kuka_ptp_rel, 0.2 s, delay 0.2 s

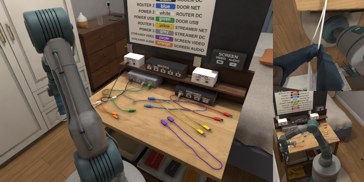R joints -57 21 110 8 61 -98, 249 388 65, -21 -10 -97, -47 -86 19, 0. Torso joints 22. Base. Camera -217 -268 645, 74 37 -56, 42 -91 -5

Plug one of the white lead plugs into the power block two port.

PTP_REL {A1 -0.03, A2 3.01, A3 -6.92, A4 1.20, A5 2.48, A6 6.11}
GRIP(0.3)
